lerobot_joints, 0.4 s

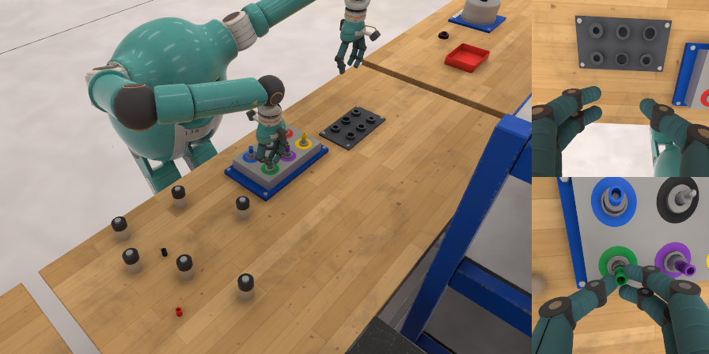R joints 130 46 -92 98 115 -75 -17, 458 -2 953, -7 9 -99, -3 100 9, 3, tips 0 -11 145, 12 11 146, -12 5 144. L joints 131 101 -85 108 -67 104 -52, 419 375 1071, -1 0 -100, 3 -100 0, 40, tips 0 29 145, 12 -28 147, -12 -27 146. Torso joints 408. Base. Camera 1052 -603 1700, -52 50 -70, 71 71 -2
{"right_j1.pos": 130.1, "right_j2.pos": 46.3, "right_j3.pos": -91.8, "right_j4.pos": 97.9, "right_j5.pos": 115.2, "right_j6.pos": -75.2, "right_j7.pos": -17.3, "right_grip.pos": 2, "right_thumb_x.pos": 0.0, "right_thumb_y.pos": -11.2, "right_thumb_z.pos": 145.0, "right_index_x.pos": 11.5, "right_index_y.pos": 11.5, "right_index_z.pos": 146.3, "right_middle_x.pos": -11.5, "right_middle_y.pos": 5.4, "right_middle_z.pos": 143.9, "left_j1.pos": 131.4, "left_j2.pos": 101.1, "left_j3.pos": -84.8, "left_j4.pos": 107.6, "left_j5.pos": -66.6, "left_j6.pos": 103.6, "left_j7.pos": -51.7, "left_grip.pos": 31, "left_thumb_x.pos": 0.0, "left_thumb_y.pos": 29.2, "left_thumb_z.pos": 145.2, "left_index_x.pos": 11.5, "left_index_y.pos": -27.9, "left_index_z.pos": 146.5, "left_middle_x.pos": -11.5, "left_middle_y.pos": -27.1, "left_middle_z.pos": 146.1, "t1.pos": 408.0, "forward.pos": 0.0, "left.pos": 0.0, "turn_left.pos": 0.0}

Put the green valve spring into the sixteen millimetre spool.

{"right_j1.pos": 129.6, "right_j2.pos": 46.2, "right_j3.pos": -92.0, "right_j4.pos": 98.1, "right_j5.pos": 114.7, "right_j6.pos": -74.8, "right_j7.pos": -17.1, "right_grip.pos": 0, "right_thumb_x.pos": 0.0, "right_thumb_y.pos": -6.2, "right_thumb_z.pos": 143.2, "right_index_x.pos": 11.5, "right_index_y.pos": 3.0, "right_index_z.pos": 143.0, "right_middle_x.pos": -11.5, "right_middle_y.pos": 5.8, "right_middle_z.pos": 144.4, "left_j1.pos": 131.4, "left_j2.pos": 101.1, "left_j3.pos": -84.8, "left_j4.pos": 107.7, "left_j5.pos": -66.6, "left_j6.pos": 103.6, "left_j7.pos": -51.8, "left_grip.pos": 32, "left_thumb_x.pos": 0.0, "left_thumb_y.pos": 28.9, "left_thumb_z.pos": 144.7, "left_index_x.pos": 11.5, "left_index_y.pos": -28.3, "left_index_z.pos": 146.6, "left_middle_x.pos": -11.5, "left_middle_y.pos": -27.5, "left_middle_z.pos": 146.2, "t1.pos": 408.0, "forward.pos": -0.1, "left.pos": 0.2, "turn_left.pos": 0.0}
